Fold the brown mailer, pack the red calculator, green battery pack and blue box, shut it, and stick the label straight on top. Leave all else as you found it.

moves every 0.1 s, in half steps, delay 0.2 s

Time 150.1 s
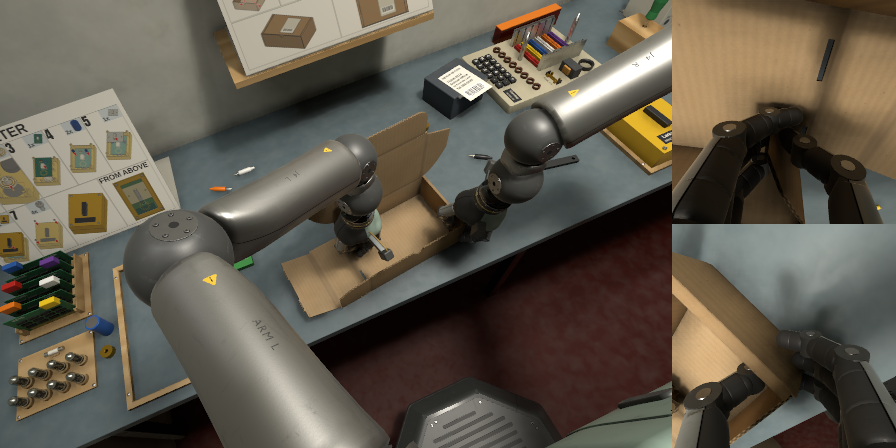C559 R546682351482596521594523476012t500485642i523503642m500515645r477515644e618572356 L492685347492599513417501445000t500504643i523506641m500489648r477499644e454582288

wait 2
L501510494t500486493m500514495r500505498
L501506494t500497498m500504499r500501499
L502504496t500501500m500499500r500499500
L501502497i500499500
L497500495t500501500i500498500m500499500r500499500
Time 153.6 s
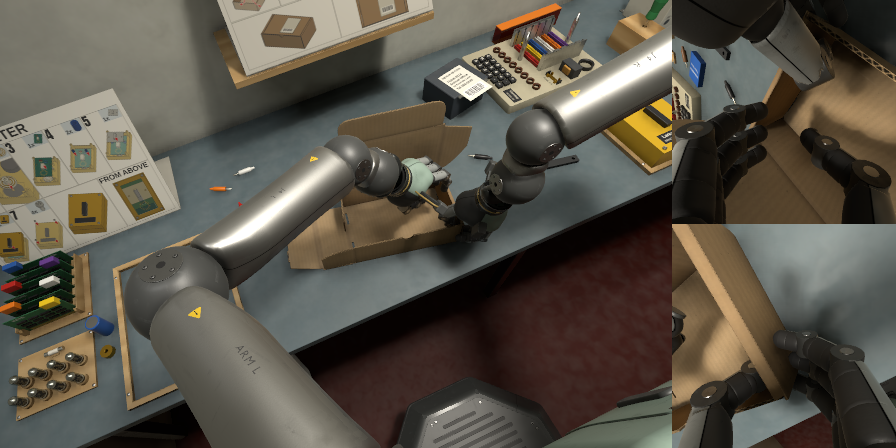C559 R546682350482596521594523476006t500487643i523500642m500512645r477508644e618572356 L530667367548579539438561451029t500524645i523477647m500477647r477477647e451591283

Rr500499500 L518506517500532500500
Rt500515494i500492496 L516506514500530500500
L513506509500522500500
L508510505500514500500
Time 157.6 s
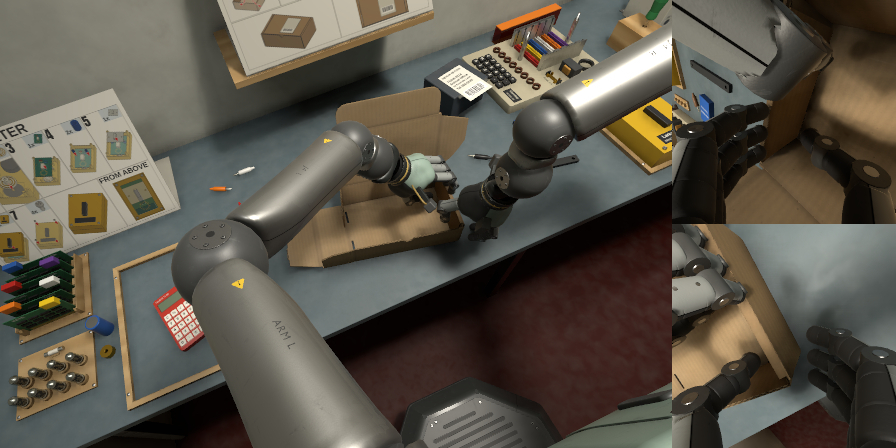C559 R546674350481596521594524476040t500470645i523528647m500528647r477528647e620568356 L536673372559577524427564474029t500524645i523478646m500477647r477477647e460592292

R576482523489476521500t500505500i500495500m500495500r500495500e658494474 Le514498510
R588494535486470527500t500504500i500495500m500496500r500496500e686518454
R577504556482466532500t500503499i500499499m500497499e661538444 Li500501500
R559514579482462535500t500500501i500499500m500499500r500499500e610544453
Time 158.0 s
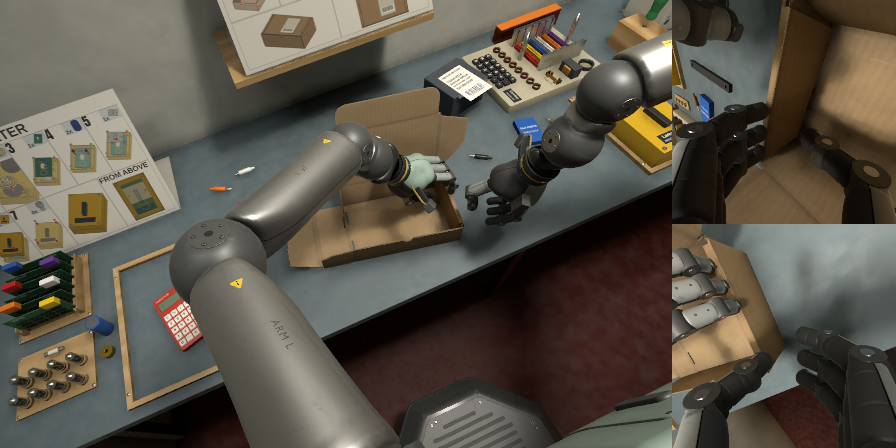C559 R558667353468594512593534487022t500480645i523519647m500519647r477518647e642562353 L536673372559577524427564474029t500524645i523478646m500477647r477476647e460591292

R535522598483460537500t500501500m500499500e543536482 Lr500510498
R517528607485462536500t500505498i500497499m500497499r500497499
R502526600485464533500t500501500i500498500m500499500r500499500 Lm500504498
R494522589487468529500r500501500
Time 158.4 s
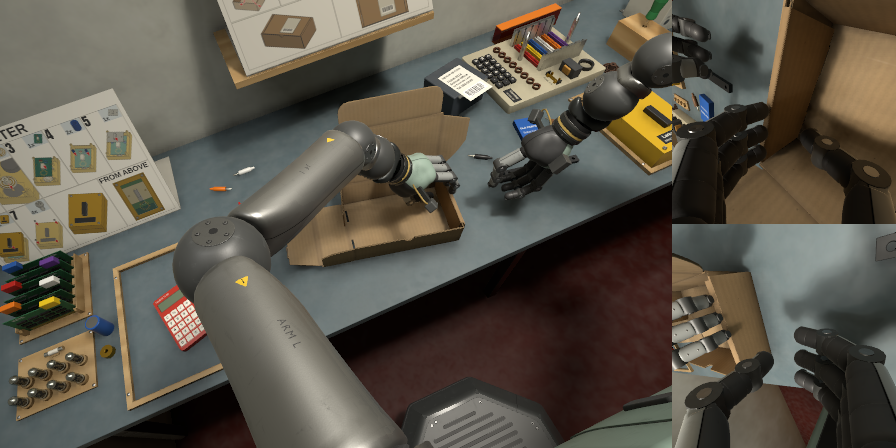C559 R569669368447584491584554504018t500481645i523518646m500517647r477516647e665570344 L536673372559577524427563474029t500524645i523478647m500478647r477477647e460591292

R472514572492478521500r500501501 Li500500499
R444508554496488512500r500501500 Li500499500
R426506544497494507500 Lm500503500
R419506541499496506500
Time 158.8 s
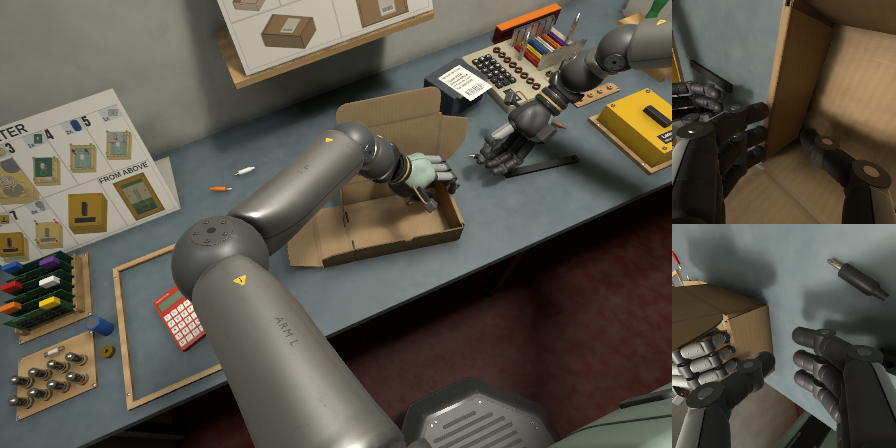C559 R565674388434568469567572516016t500483645i523516646m500516646r477516647e650579351 L536673372559577524427563474029t500524645i523478646m500478646r477477646e460591292

R421508535499496506500
R425506531498496504500 Lr500510499
R429502511499498503500
R437500490
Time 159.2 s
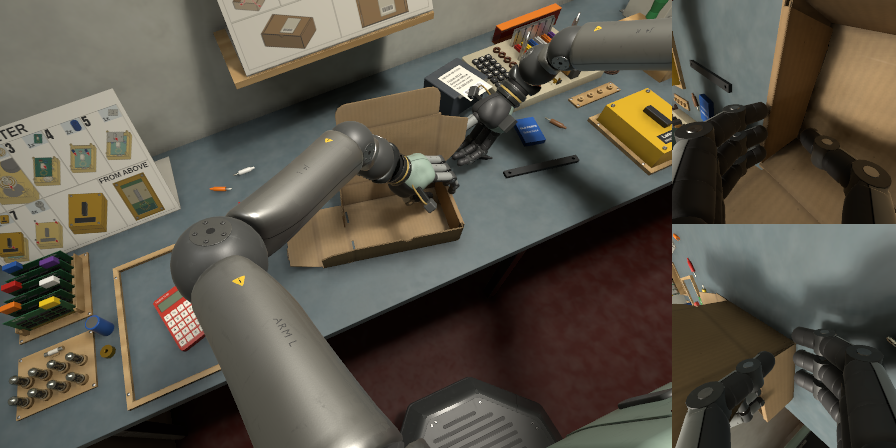C559 R547676397433565464563575517016t500482645i523516646m500516646r477516646e629586355 L536673372559577524427563474029t500524645i523477646m500477646r477476646e460591292

R451500479
R463500478 Li500501500
R478500481 Lr500511499
R493500481
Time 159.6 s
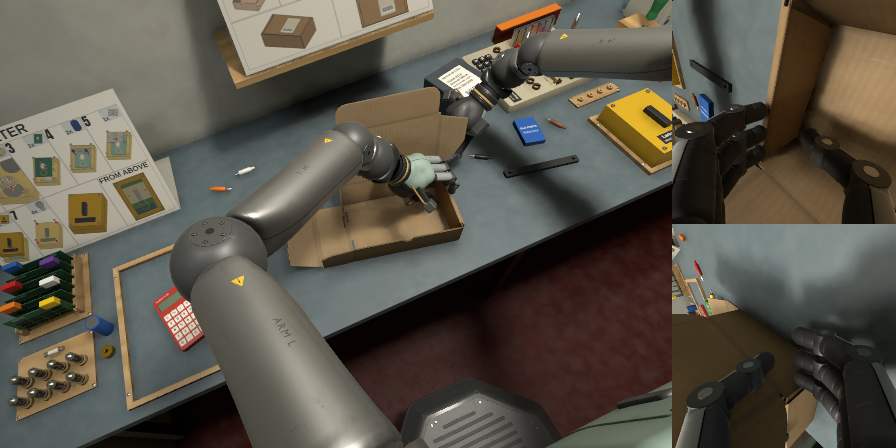C559 R536676395433564464563576518016t500482645i523516646m500516646r477516646e618590354 L536673372559577524427563474030t500524645i523477646m500477646r477476646e460591292

R503500482
R506500482
R505500485
Lr500512498
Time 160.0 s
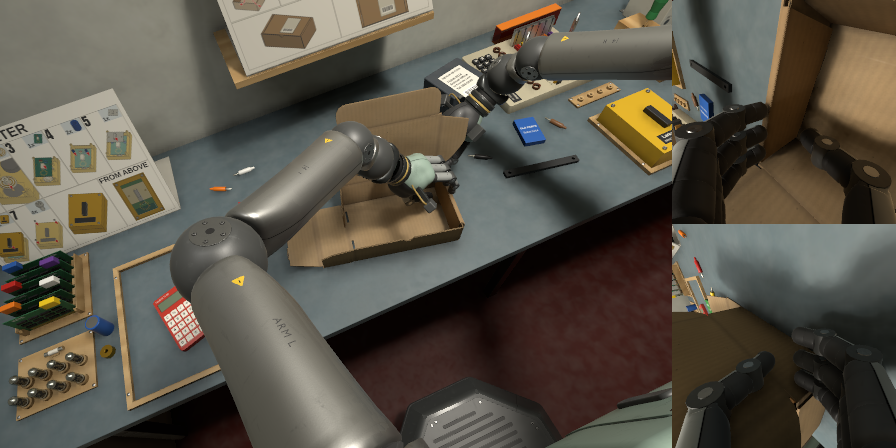C559 R533676392432564464563576518016t500482645i523516646m500516646r477516646e620589355 L536673372559577524427563474030t500524645i523477647m500477646r477476647e460591292

hold
Li500502500m500504500
hold
Rr500500501
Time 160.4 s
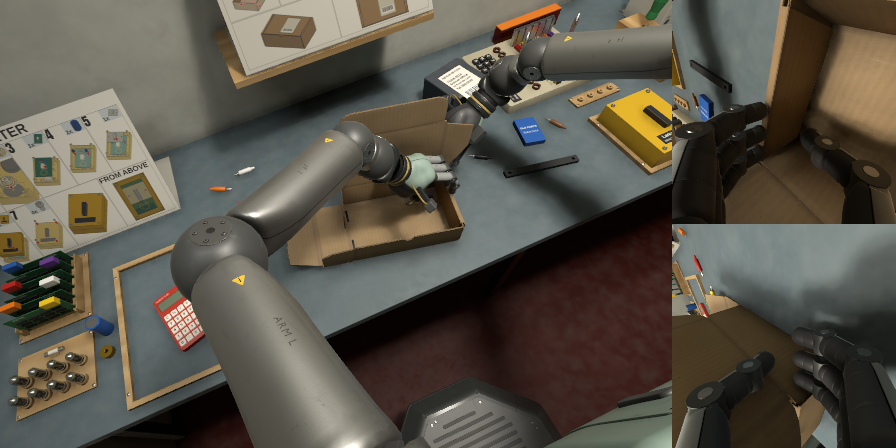C559 R533676390432564465563576518016t500482645i523516646m500516646r477516646e622588355 L536673372559577524427563474030t500524645i523476647m500477647r477476647e460591292

Li500502500
Lr500513497
R500502507 Lm500504499
R500502523
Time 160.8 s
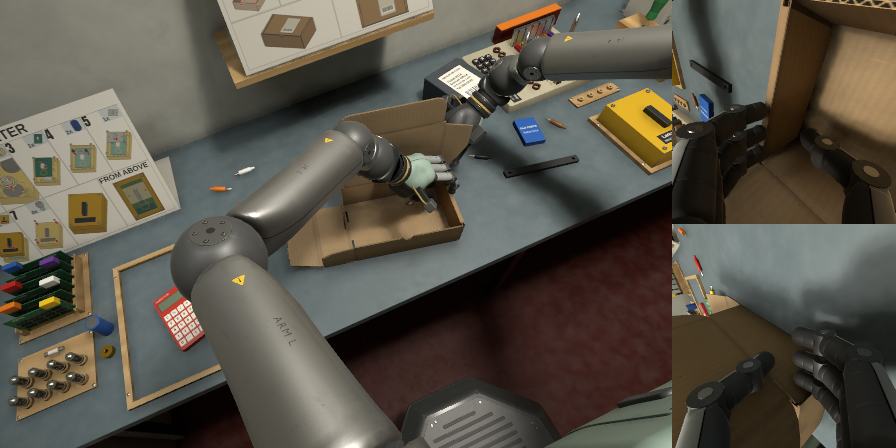C559 R533676390432564465563576518016t500482645i523516646m500516646r477516647e622588355 L536673372559577524427563474030t500524645i523477647m500477647r477476647e460591292

R522500536 Lm500504499
R553498535t500499500i500501500m500501500r500501499
R575494526500502500500t500495500i500504500m500504500r500505499
R584492514499504498500t500492500i500508500m500508500r500508499
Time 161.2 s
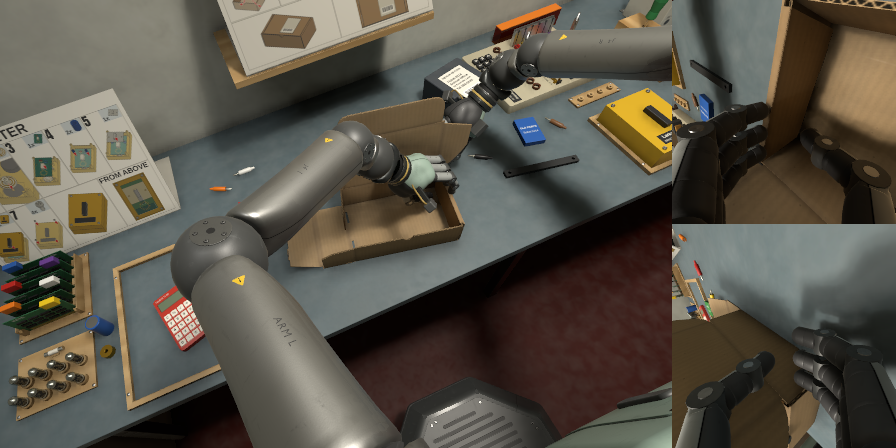C559 R535676395432564464563576518016t500482645i523516646m500516646r477516647e618589354 L536673372559577524427563474029t500524645i523477647m500477647r477477646e461591292

R590490489498508497500t500489500i500510500m500510500r500511500
R594488462497512492500t500488500i500512500m500512500r500512500
R590484448496512490500t500488500i500512500m500512500r500512500 Lr500512498
R584482445495514492500t500488500i500511500m500511500r500511500
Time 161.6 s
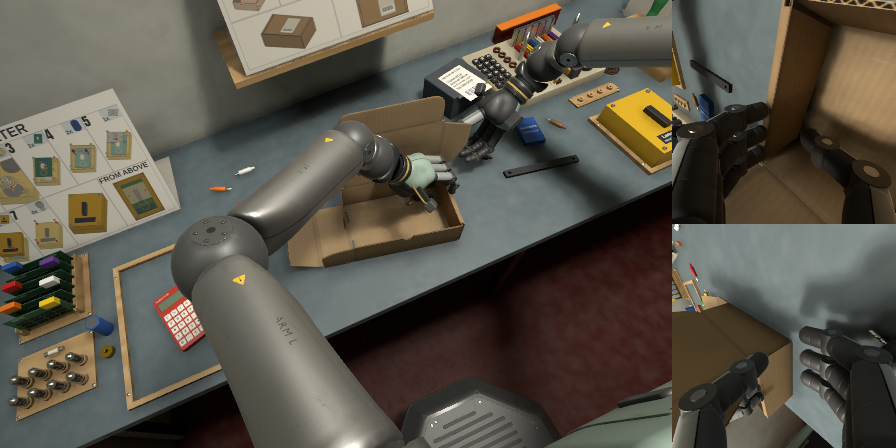C559 R555674396432566467565575514032t500475645i523524646m500524647r477524646e631585355 L536673372559577524427563474029t500524645i523477647m500477647r477477646e460591292

R551482442492528484500 Lm500503499
R512476440489546474500 Lt500501500i500499499m500502499r500511498
R481470439487556468500m500502500 L489506490t500505500i500495499m500498499r500507499
R468470437486560466500t500499500 L480488487t500508501i500490500m500493500r500502500
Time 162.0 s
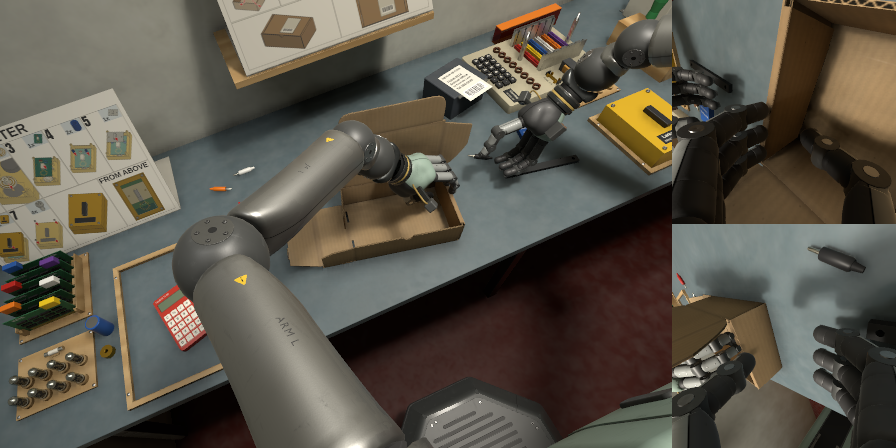C559 R570670384434572477574567497055t500463645i523535646m500535647r477536646e657577349 L536673372559577524427563474029t500524645i523478647m500477646r477477646e460591292

R461468437485562465500 L465470477495498503500t500511500i500488500m500488499r500497499
R459468438485562465500 L447456465496496505500t500512500i500488500m500486500r500489500
R446476447486562466500 L430456449497496507500i500492500r500485500
R430488459486562466500 L419460442497494507500m500494501r500487501
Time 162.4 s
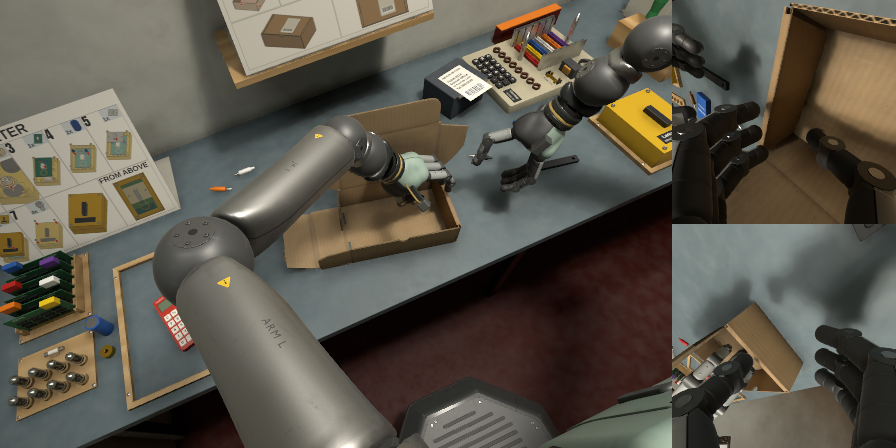C559 R564664372449586495578544455057t500462645i523536646m500536647r477537646e664572345 L531669369557579523426561472044t500532645i523468646m500470646r477477646e457588290

R412498472485562465500e338476550 L413470441496494505500e444468441
R402504483485562465500 L411478445498496504500
R400508487487562464500 L410488443498498501500r500498500
R403510485487562464500 L409498441499498498500
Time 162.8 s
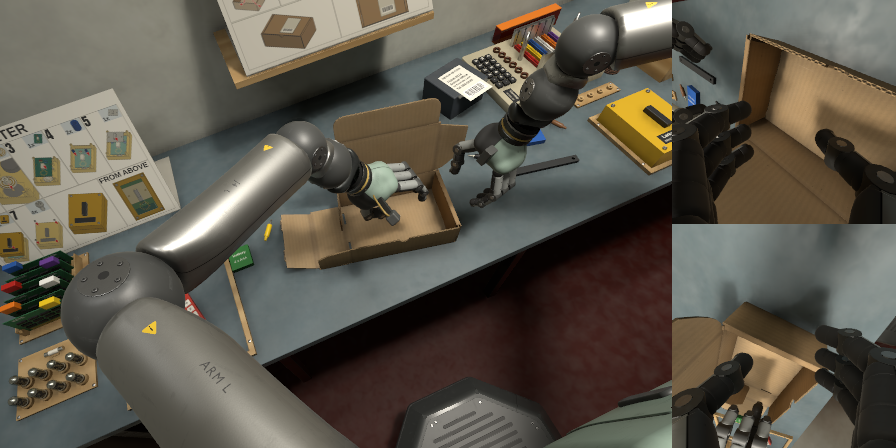C559 R548663364474596504556519419057t500462645i523536646m500536647r477537646e641567354 L513661357552582524425557467059t500539645i523462646m500462647r477463647e444581277

R420520486490550473500e338510479 L411504440501498497500
R441538489494532483500e380512474 L418508436501498494500
R468554499497514492500e422522478 L441512421509500480500
R486566504 L468518407517500463500
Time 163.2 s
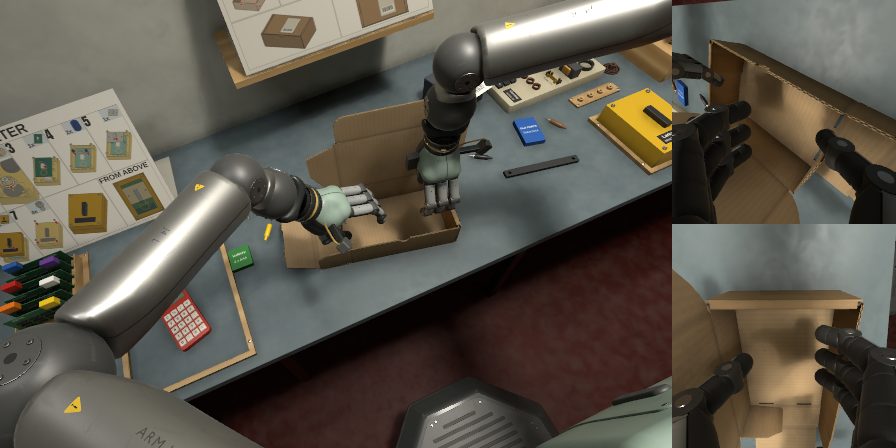C559 R529667362498600501521501402057t500462645i523536646m500536647r477537646e602567354 L492661344553581525426558466060t500539645i523462646m500462647r477462647e433579260

R498566504501500502500 L484538437514500470500
R500562500 L494560483
R502550503 L501560516
R504536502 L497544530e511518545
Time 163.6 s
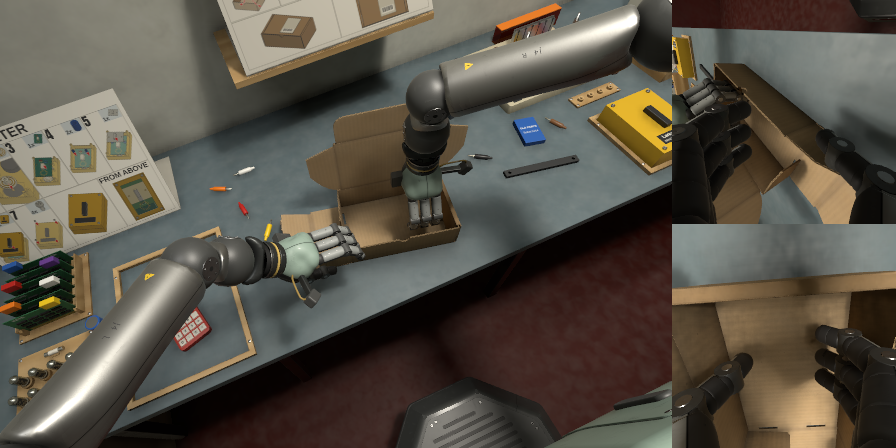C559 R525679362501600500517500402057t500462645i523536646m500536647r477537646e590574350 L485666330566568532438574472060t500539645i523462646m500462647r477462647e427584237

R503526498 L493520535500502500500
R502522496 L491502539
R503524498 L496496543500504500500
Ri500501501m500501501r500501501 L503496550501508502500
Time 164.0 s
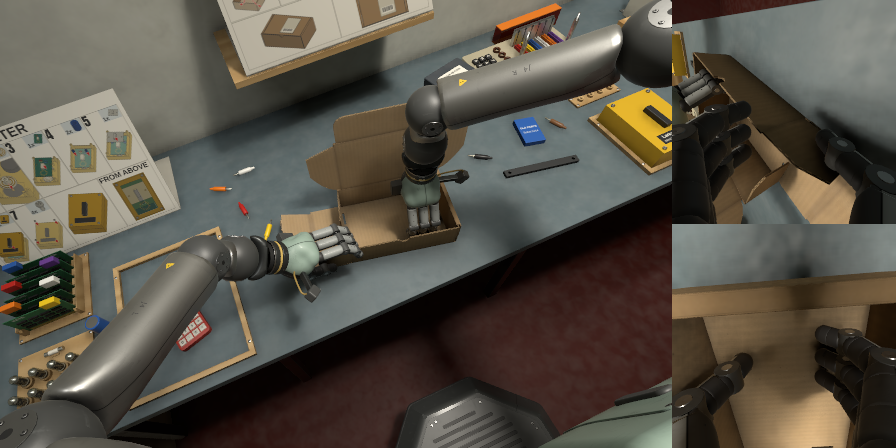C559 R525687363500600499517499402057t500462645i523536646m500536646r477536646e589579350 L484676336568567531439575473060t500539645i523462646m500462647r477462647e429588245

L510498550501512502500
Ri500502501m500502501 L518496548499514503500
L528496541499514503500
Ri500502501r500502501 L536498534499516503500
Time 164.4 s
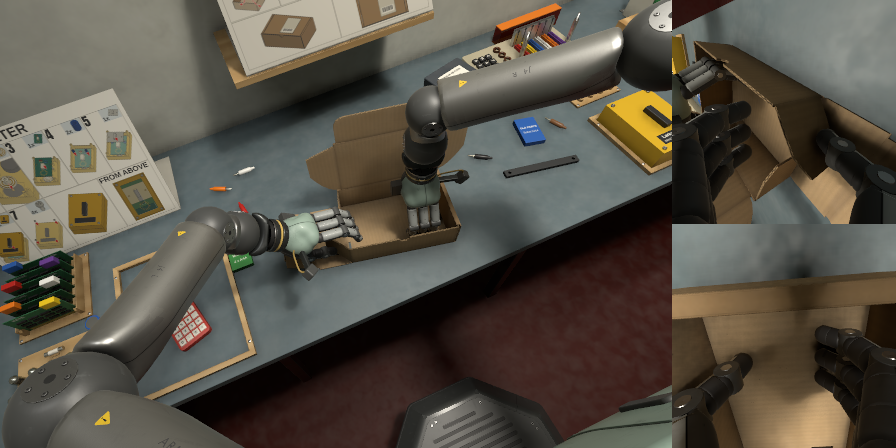C559 R525687363500600499518499402057t500461645i523536646m500536646r477536646e588580349 L484675345569567527438574477060t500540645i523462646m500462647r477462647e433589257

Ri500502502m500502502r500502502 L541498524499516503500
L546496516499516503500
L547496508499512503500
R504524495 L549496503499508503500
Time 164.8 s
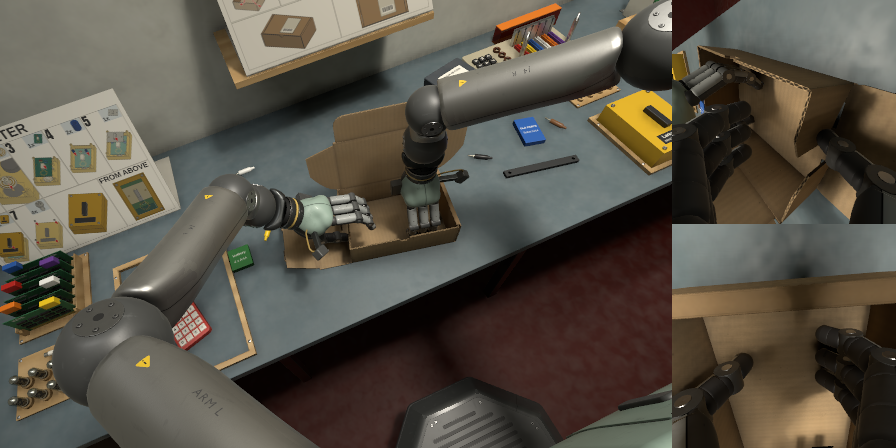C559 R525687363500600499518499402057t500462645i523537646m500537646r477537646e588580349 L492675352571568517433573485061t500540645i523462646m500462647r477462647e440589269

Rt500499500 L548498494
L545500486499502498500e501500497
L541500475500500496500
L536500471501500494500
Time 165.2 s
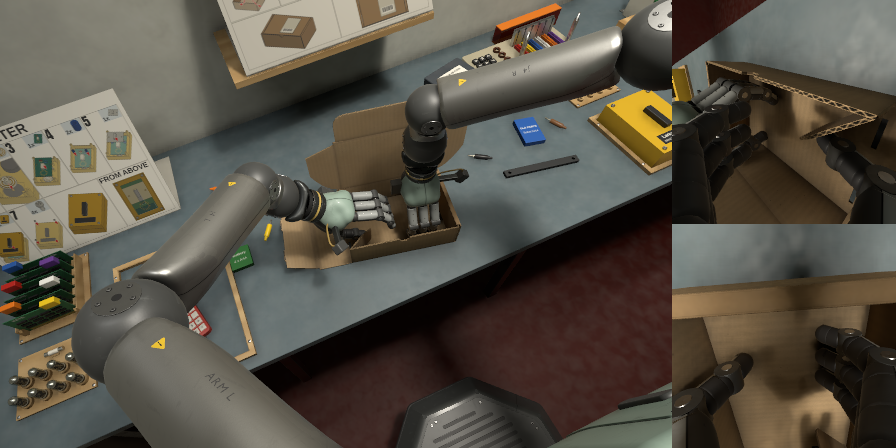C559 R525687363500600498518498402057t500462645i523537647m500537647r477537647e588580349 L503674352571569513432572488061t500540645i523462646m500462647r477462647e442588274

Rm500503501 L524500478
Ri500503501
Rt500499501r500503501 L502500499
Lt500499501
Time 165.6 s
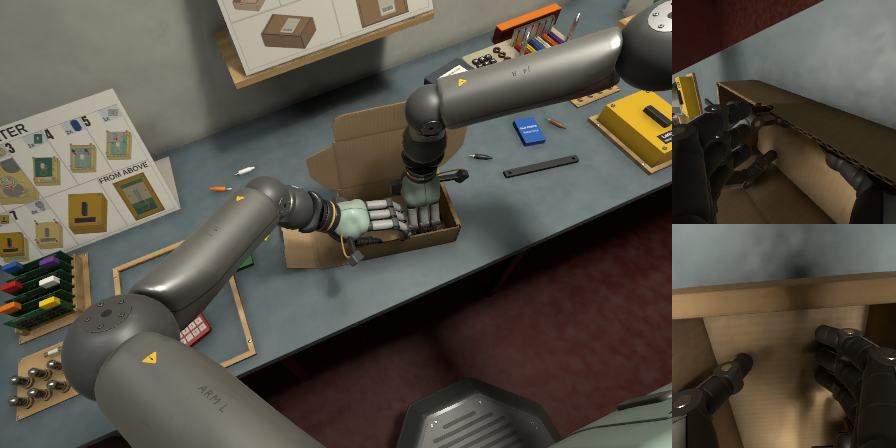C559 R525687363500600498518498402057t500462645i523536647m500536647r477536647e588580349 L509674347573567513434574489061t500540645i523462646m500462647r477462647e440590270

hold
Ri500503501
Rt500498500m500503501 L491498513499500503500
L480498524499500506500
L470498528499500506500
Rr500503501 L465498524t500500499
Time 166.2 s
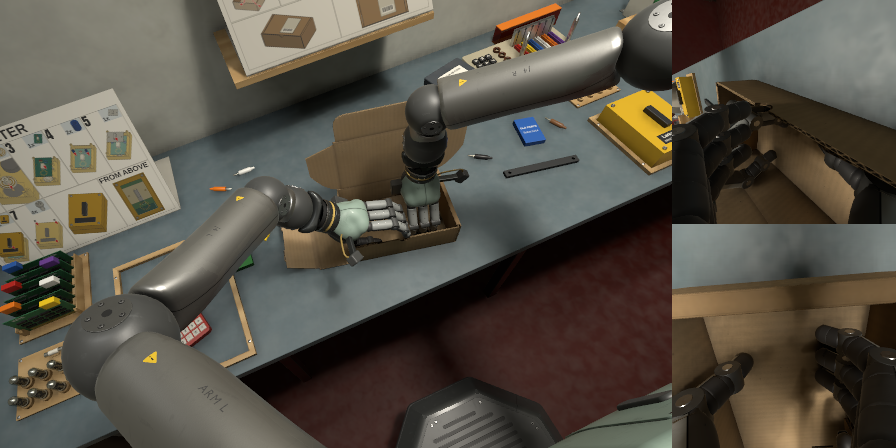C559 R525687363500600499518499402057t500462645i523537647m500537647r477537647e589580349 L508674348572568513433573489060t500539646i523462646m500462647r477462647e441589271

L462498514t500501499
Rm500504501 L460500508
Rt500497501i500504501 L459500502
L459498495
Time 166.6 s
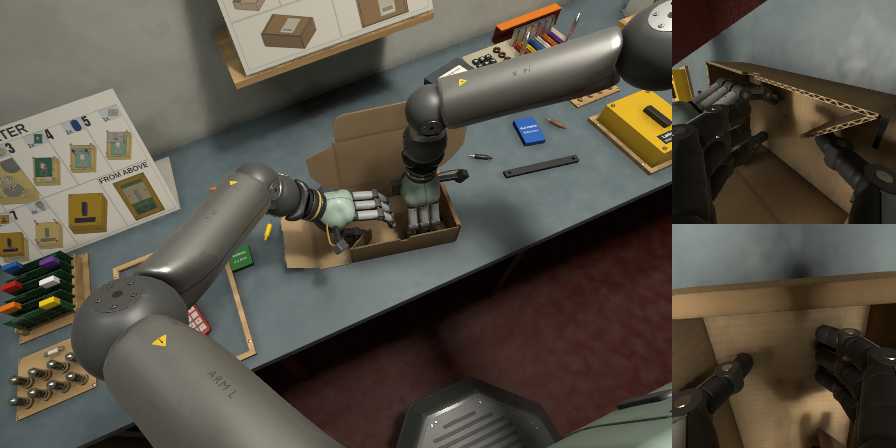C559 R525687363500600498518498402057t500462645i523537647m500537647r477537647e588580349 L500674353571570513431572488060t500539645i523462646m500462647r477462647e443588274

L461498487499500503500
L465498482499500506500
L477498486499500506500
hold
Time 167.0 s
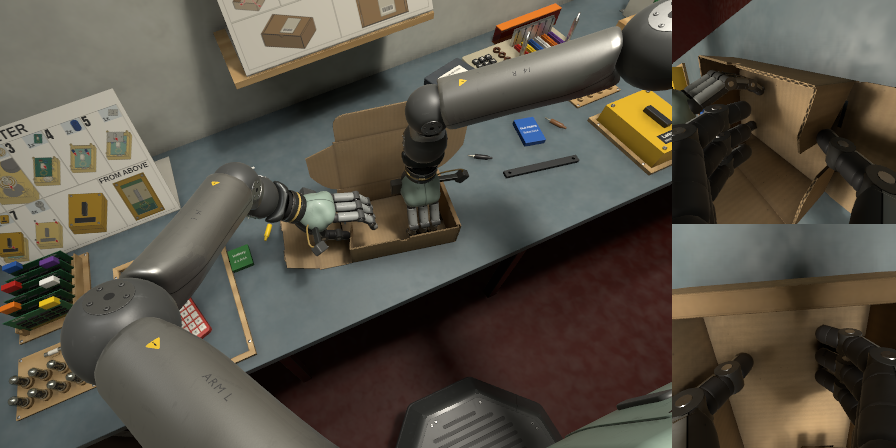C559 R525687363500600499518499402057t500462645i523537647m500537647r477537647e589580349 L491674352570570513431571488060t500540645i523462646m500462647r477462647e441586273

Rr500504501 L500500500
hold
Rt500496500
L499498498
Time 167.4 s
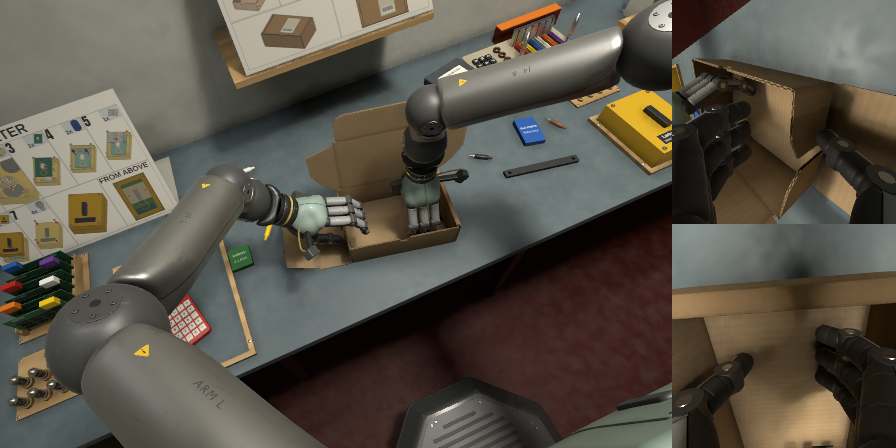C559 R525687363500600499518499402057t500462645i523537647m500537647r477537647e589580349 L488674350569572512429570488061t500540645i523462646m500462647r477462647e440585271

L471486483500500507500
L434470466497500514500
L408476477495500522500e490450495
Rm500504501 L401494508494502528500
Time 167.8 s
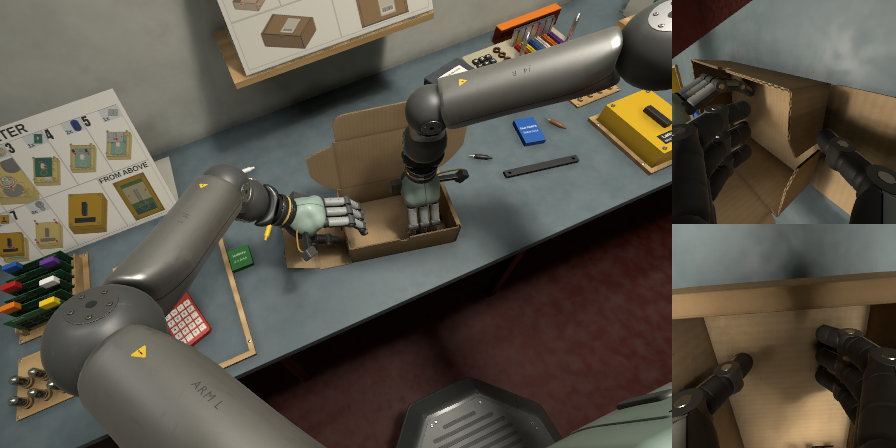C559 R525687363500600498518499402058t500462645i523537647m500537647r477537647e589580349 L485673348567573512428568488061t500540645i523462646m500462647r477462647e439583270

L402506528494502532500
L407516532494500532500
Ri500504501 L435532524497500521500
L476550510499500503500
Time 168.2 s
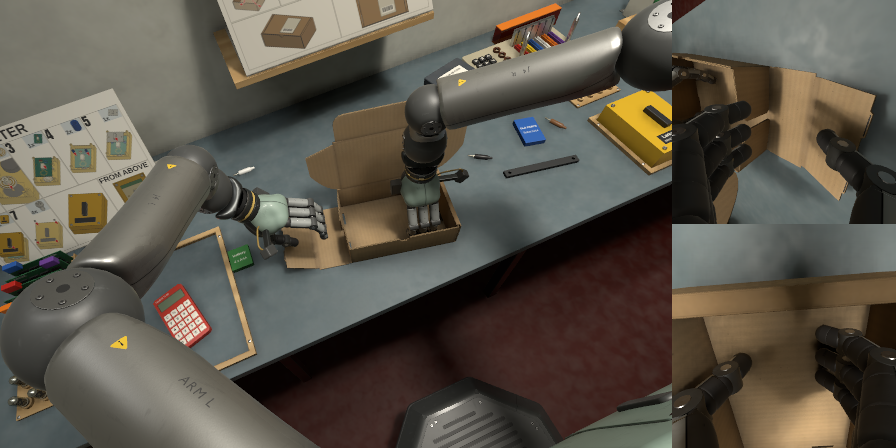C559 R525687363500600498518498402058t500461645i523537647m500537647r477537647e588580349 L467670347555583510418555486061t500540645i523462646m500462647r477462647e440575272

Rt500498500 L507546503502500485500
L524526504505500471500
L538510507508500467500
L545500507506500468500
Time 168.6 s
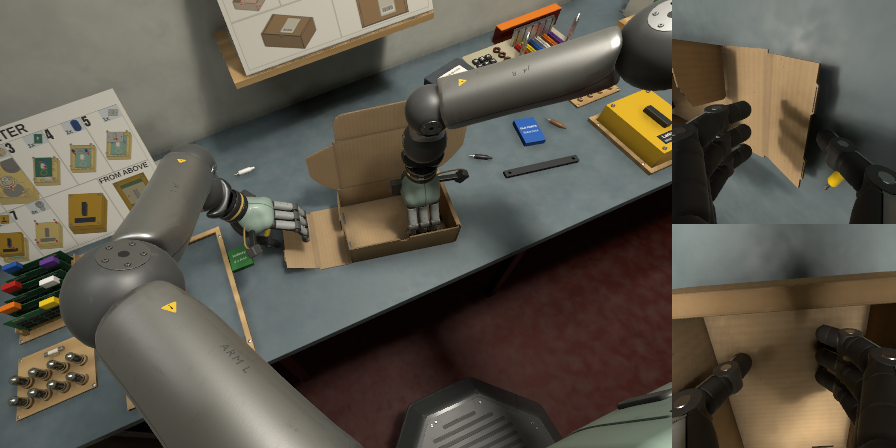C559 R525687363500600499518499402058t500461645i523537647m500537647r477537646e588580349 L455678351547588508413548485061t500540645i523462646m500462647r477462647e445580279

L545496507505500473500
L542498507504500483500
Rt500499500 L529498505502498492500t500499500
Rm500505501 L513498501t500501500i500498500m500499500r500499500
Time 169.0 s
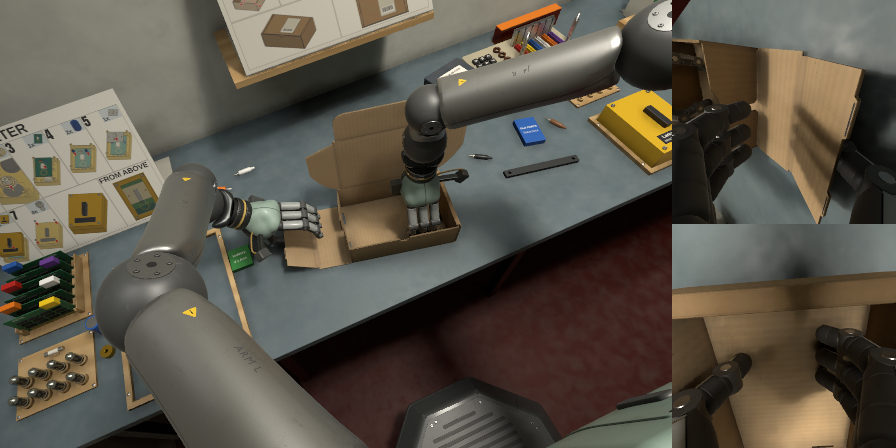C559 R525687363500600498518498402058t500461645i523537647m500537647r477537646e589580349 L465680353568572512429569488061t500540645i523462646m500462647r477462647e447588280

L507488500501500497500t500502500i500497500m500498500r500498500
Ri500504501 L507478500500500496500t500501500i500499500m500499500r500499500
L508472502500500496500t500504500i500496500m500496500r500496500
Rt500499501 L511470503501500494500r500496500
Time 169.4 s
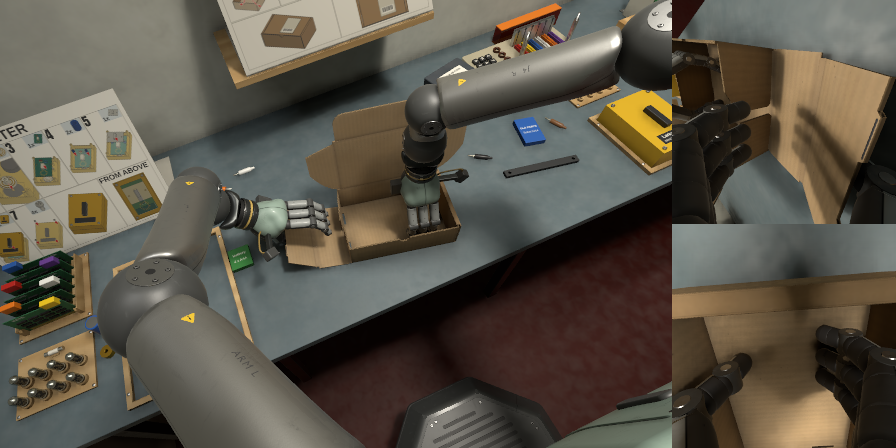C559 R525687363500600498518498402058t500461645i523537647m500537647r477537646e588580349 L468679353571570513431572488062t500541645i523462646m500462647r477462647e446589279

L515468502t500503500
L518464503500500496500
Rm500504501 L527460505501500494500
L531462504t500498501
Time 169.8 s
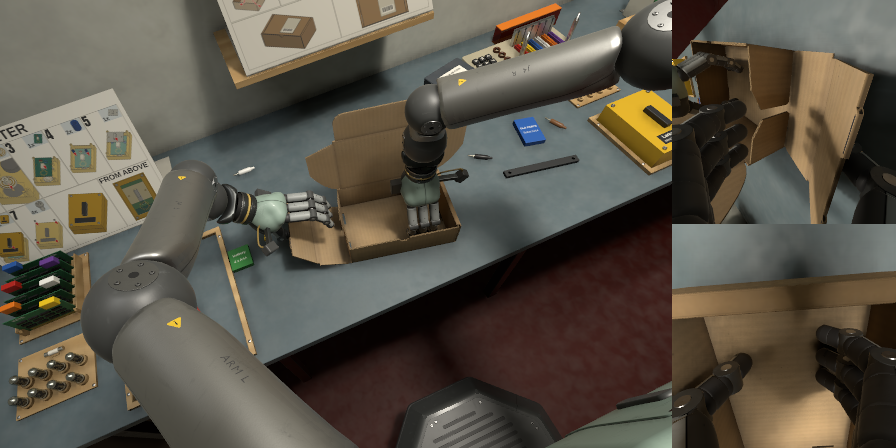C559 R525687363500600499518499402058t500461645i523537647m500537647r477537646e589580349 L471672354573567513434574489071t500547645i523458646m500458647r477458647e444586277

Rt500499500 L536466506501502497500t500497501
L543472508t500499500i500501500m500501500r500501500
L547494508i500505500m500504500r500504500
L547516508t500495500i500503500m500503500r500502500
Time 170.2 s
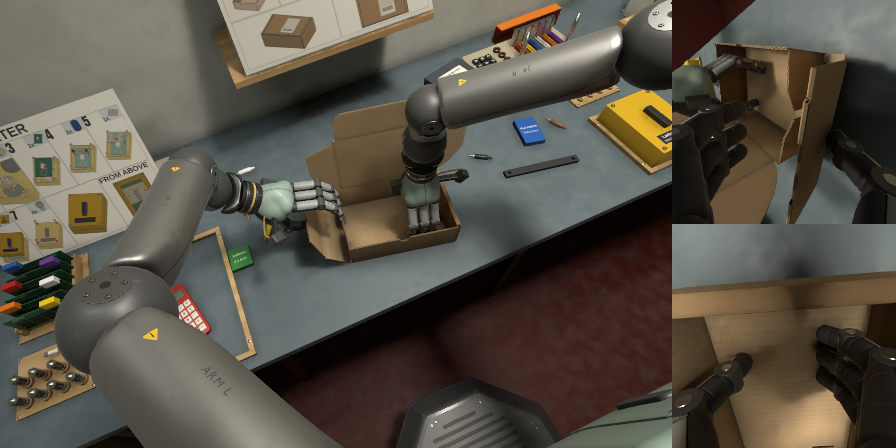C559 R525687363500600499518499402058t500461645i523537647m500537647r477537646e589580349 L477664355575565513436576489073t500548645i523457646m500458647r477457647e442583275

L514524500t500494500r500502500
Rr500503501 L465518493t500493500i500502500m500502500r500502500
Ri500503501 L432504489499498503500t500494500i500503500m500503500r500503500
Rm500503501 L419490487t500494500m500503500r500504500
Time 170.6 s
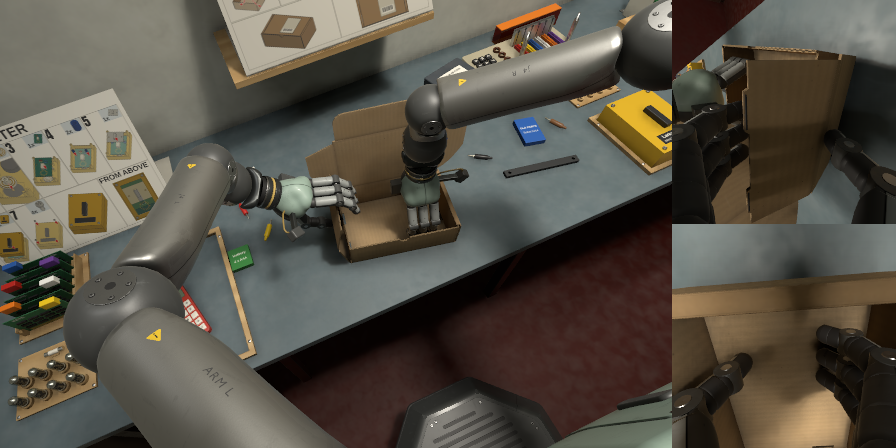C559 R525687363500600499518499402058t500461645i523537647m500537647r477537646e588580349 L484665356575565513436576489068t500545645i523460646m500460647r477460647e443585275

L415484485499500506500t500494500i500504500m500504500r500504500e504470510
Rr500502501 L418482485497502511500t500494499i500505499m500505499r500505499e507466515
L418480485497500514500t500493499i500506500m500506499r500505499
L420482486498500515500t500498500i500501500m500502500r500502500
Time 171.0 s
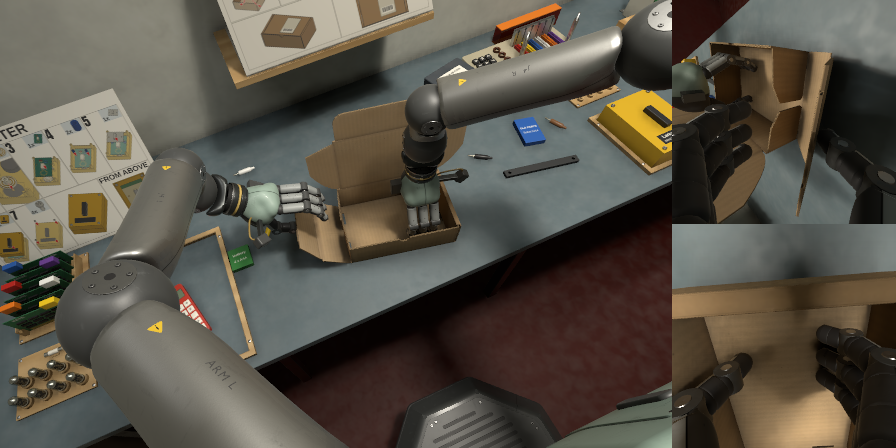C559 R525687363500600499518499402058t500461645i523537647m500537646r477537646e589580349 L467665353574566513435575489059t500540645i523463646m500463647r477463647e443581276

L434506489497500521500t500497501i500503501m500503501r500504501
L454538491495500527500t500496500m500501500r500502500
L478538495497500521500t500500501i500500501m500501500r500501500
Ri500503501 Lt500499500i500501500r500501500
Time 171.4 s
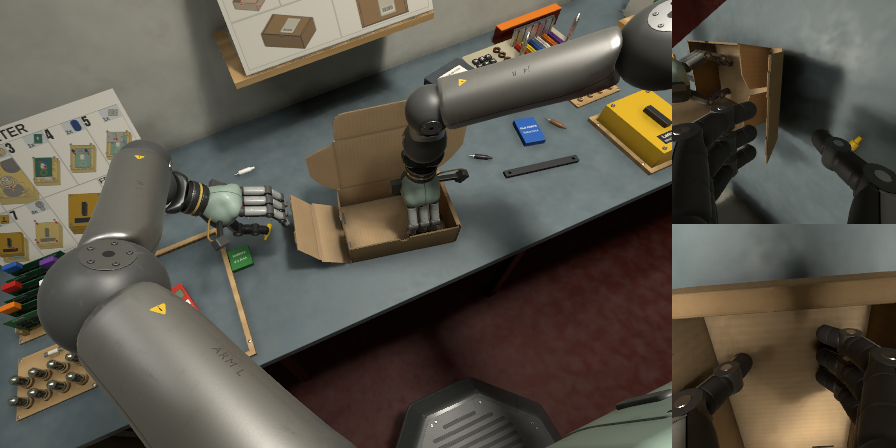C559 R525687363500600499518499402058t500461645i523537646m500537646r477537646e589580349 L449663350565575512426566487050t500535645i523467646m500467646r477467647e444575278

L500502500499500503500t500491498i500505499m500505499r500505499
Lt500499500i500501500m500500501r500501500
Ri500502501m500503501 L504500500m500501500
R503528493r500502502 L518522496499500498500
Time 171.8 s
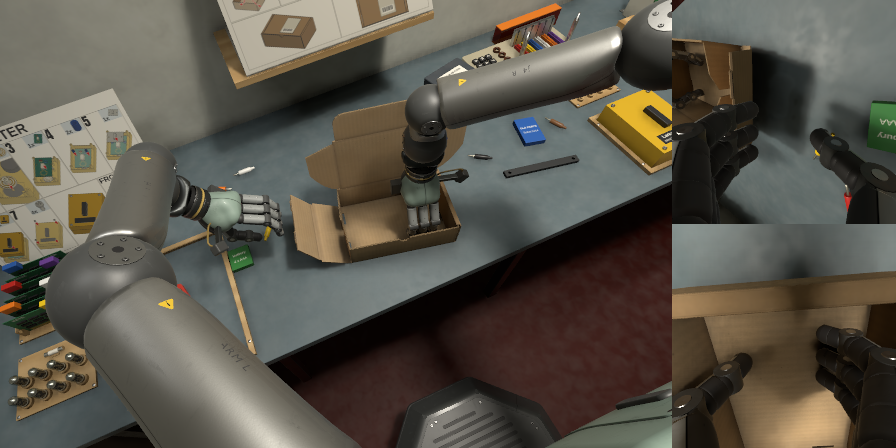C559 R525687363500600499518499402058t500461645i523537646m500537646r477537646e589580349 L446668349558581511420559486047t500534645i523468647m500468646r477469647e444576279

R503532493t500500501 L531548490t500502500
L540558489501500497500
L548550494500500496500
L550526501500500496500
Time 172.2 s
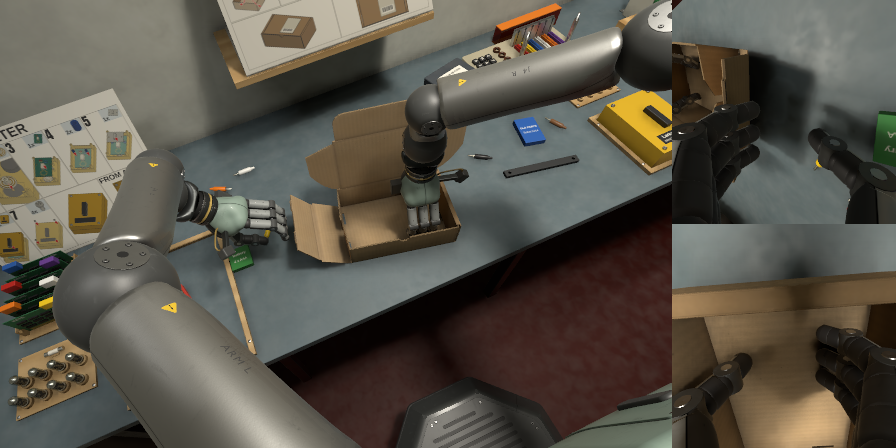C559 R525687363500600499518499402058t500461645i523537646m500537646r477537646e588580349 L448671349558581510421559486044t500532645i523470647m500470646r477470647e444579278

L552500508502500496500
Rt500500499m500502501 L547480508502500496500
Rt500500499r500501501 L545470507500500496500
L543470508500500496500
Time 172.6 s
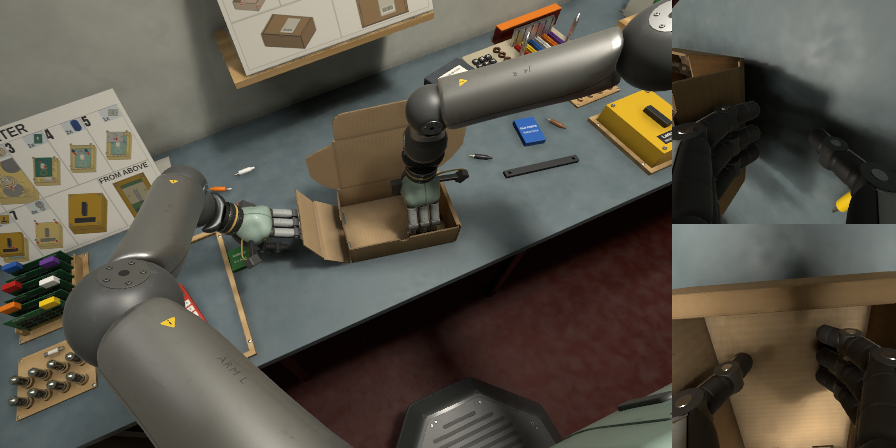C559 R525687363500600499518499402058t500461645i523537647m500537647r477537647e589580349 L458679348561579510422561487045t500532645i523469647m500470646r477470647e443583276

L541474510501500494500
R504532495t500501500 L543478508500500493500
Rt500501501 L542482507501500494500i500500499
L542488507
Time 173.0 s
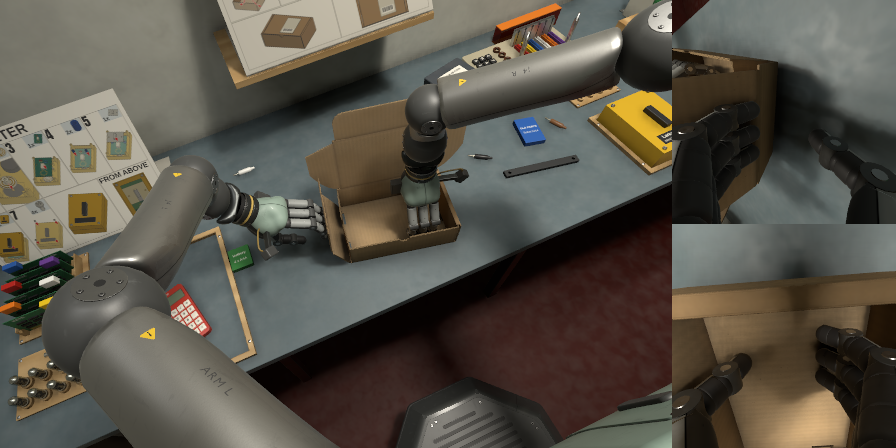C559 R525687363500600498518498402059t500461644i523537646m500537646r477537646e588580349 L469673350563576511425564487045t500532645i523470647m500470646r477470647e441581274

L541490510501500497500
L540498508i500499500
L540508508r500498500
L535518507
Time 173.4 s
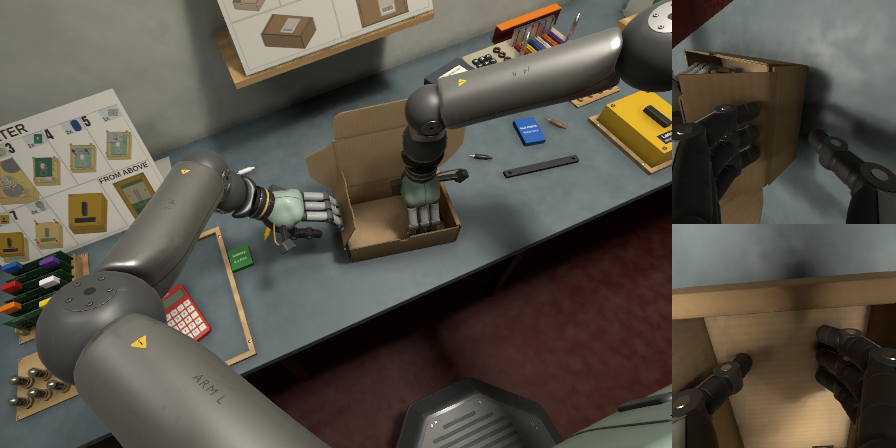C559 R525687363500600498518498402058t500461645i523537646m500537646r477537646e588580349 L478670351566575512427567487045t500532645i523470646m500470646r477471646e441581273

L529524505m500498500r500496501
L525528503498500508500m500498501r500495502
Ri500501502 L523530502496500517500
Rr500501502 L520526502494502528500
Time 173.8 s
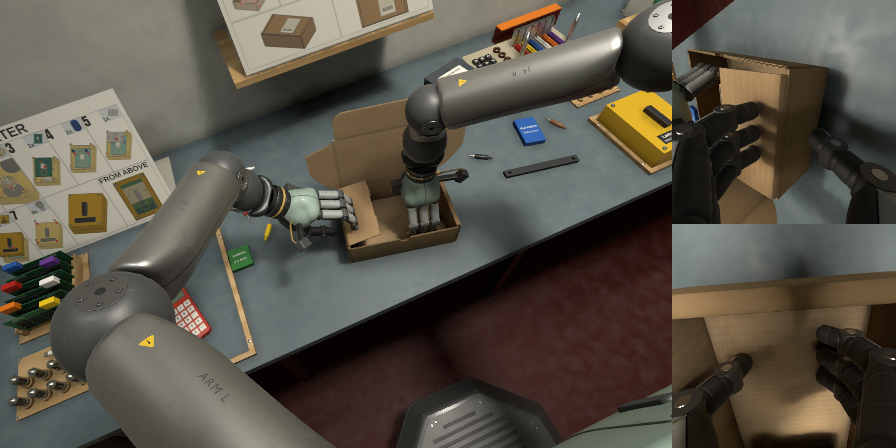C559 R525687363500600499518499402058t500461645i523537646m500537646r477537646e588580349 L484672352566574512427567487044t500532645i523470646m500470646r477471646e442584274

Rt500501501 L518520503492502540500t500499500i500499500m500499500e525470536
L514516503493500545500t500496500m500501500r500501499e528464541
Ri500501501 L508514502493500545500t500495499i500502500m500504499r500504499
L504514502493500538500t500495499i500503500
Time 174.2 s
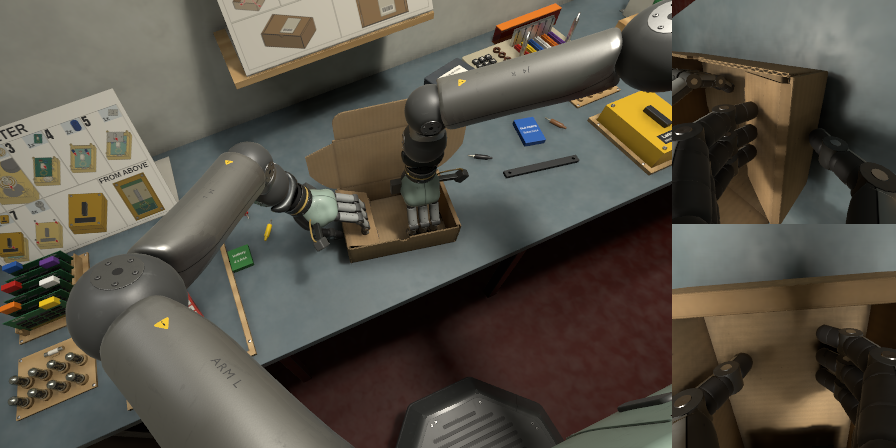C559 R525687363500600498518498402058t500461645i523537647m500537647r477537647e588580349 L489677353550586509415551486047t500532645i523468646m500468647r477467647e445581279

Rm500501501 L501512502493500530500t500496499i500504500r500504499
Rr500500501 L498510501494500525500t500496500m500503500r500503500
L498510501497500518500t500497500i500503500m500503500r500503500
Rt500501500 L497508499498500515500t500497500i500503500m500503500r500503500
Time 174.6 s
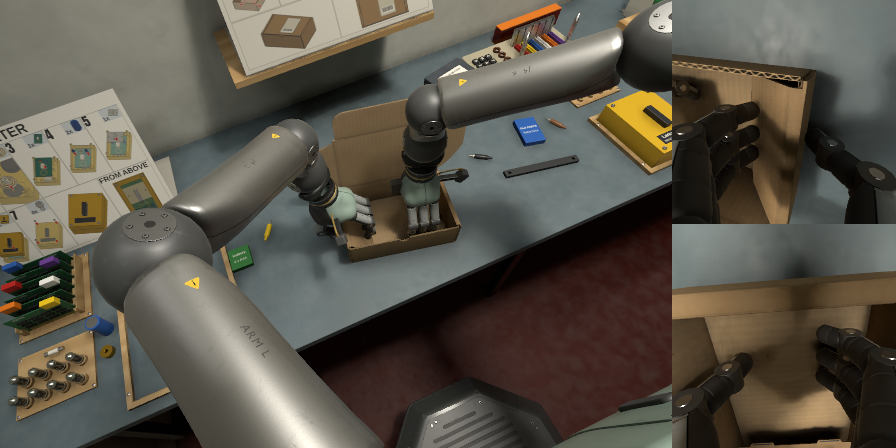C559 R525687363500600499518499402058t500461645i523537647m500537647r477537647e588580349 L489680353525597504405525483040t500528644i523470646m500470646r477470646e452576287

L497508499497500514500t500497500i500503500m500503500r500503500
L497506499496500517500i500503500m500503500r500503500
Ri500500501 L496506500497500521500t500497500i500503500m500503500r500503500
L498504501498500515500i500503500m500503500r500503500
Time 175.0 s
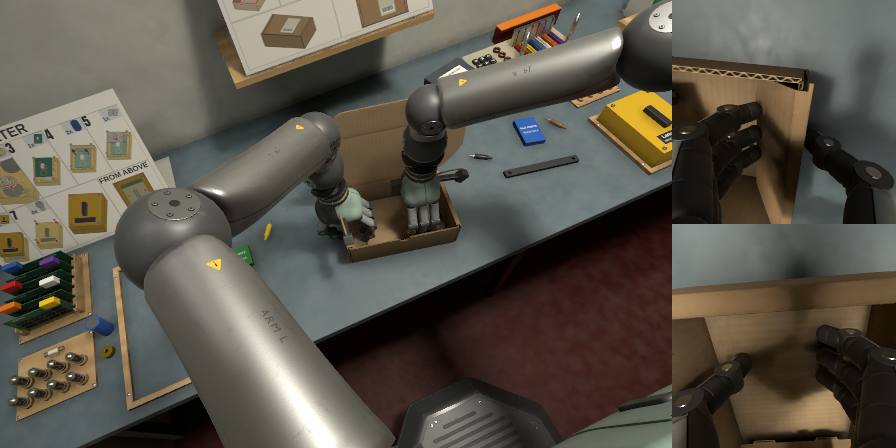C559 R525687363500600498518499402058t500461645i523537647m500537647r477537647e588580349 L489682353512599502402513483034t500525644i523473646m500473646r477472646e456575291

Lt500498500i500503500m500503500r500503500
L497502499t500498500i500503500m500503500r500503500
Lt500498500i500503500m500503500r500503500
Rt500501500 L496502500t500498500i500503500m500503500r500503500
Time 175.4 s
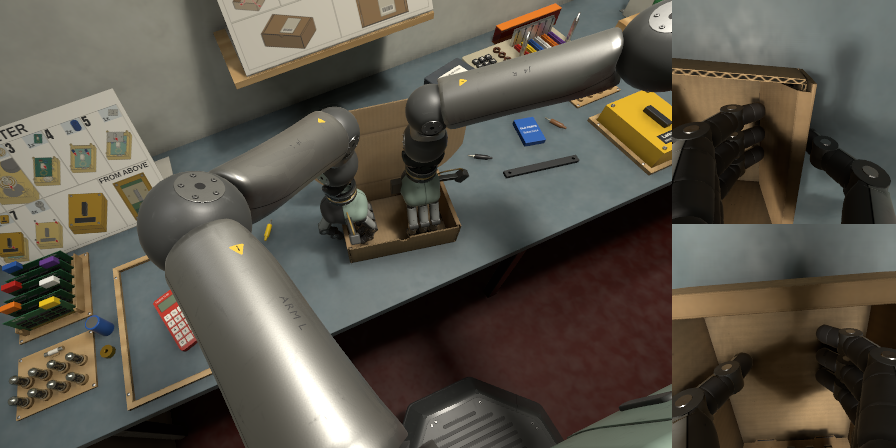C559 R525687363500600498518498402058t500461645i523537647m500537647r477537647e588580349 L488682353502600501402502483030t500523644i523475646m500475646r477475646e460574294

Lt500498500i500503500m500504500r500503500
Rr500499500 L497500499500500496500t500497499i500504499r500504499
L496500500501500490500t500496499i500504499m500505499r500505499
L494500499503500486500t500495499i500505499m500505499r500505499
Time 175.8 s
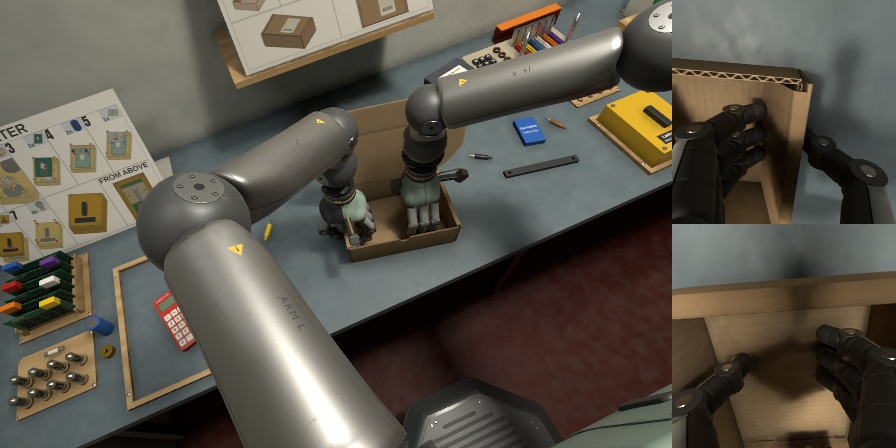C559 R525687363500600498518498402058t500461645i523537647m500537647r477537647e588580349 L488683353502600500402502483026t500520644i523477647m500477646r477476647e460575294

L494498499503500486500t500495499i500505499m500505499r500505499
Rm500501500 L494498499502500485500t500495499i500506499m500506499r500505499
Rt500501500 L494500501502500485500t500495498m500507498r500507498
Ri500500501 L494500501502500485500t500494498i500507498m500508498r500507498
